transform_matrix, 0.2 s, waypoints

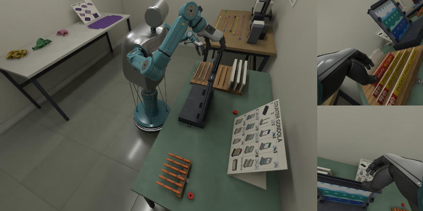R 561 -204 1245, 15 39 -91, 97 -23 6, 30, tips 15 24 124, 24 69 126, 6 70 125. L 393 396 881, 43 -25 -87, -75 43 -50, 30, tips 15 -25 125, 23 -70 125, 6 -69 125. Base. Camera 633 -939 1600, -33 59 -74, 90 44 -5
right matrix: 0.191 0.971 0.146 0.561 0.891 -0.234 0.389 -0.204 0.412 0.056 -0.910 1.245; gripper: 0.030; thumb: 0.015 0.024 0.124; index: 0.024 0.069 0.126; middle: 0.006 0.070 0.125
left matrix: -0.498 -0.751 0.434 0.393 -0.867 0.432 -0.246 0.396 -0.003 -0.499 -0.867 0.881; gripper: 0.030; thumb: 0.015 -0.025 0.125; index: 0.023 -0.070 0.125; middle: 0.006 -0.069 0.125
base: 0.000 0.000 0.000

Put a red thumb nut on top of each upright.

right matrix: 0.192 0.971 0.145 0.562 0.891 -0.234 0.389 -0.204 0.411 0.055 -0.910 1.244; index: 0.024 0.069 0.125
left matrix: -0.497 -0.751 0.434 0.393 -0.868 0.432 -0.246 0.397 -0.002 -0.499 -0.867 0.881; gripper: 0.031; thumb: 0.015 -0.024 0.125; middle: 0.006 -0.070 0.125
base: 0.007 0.017 -0.103
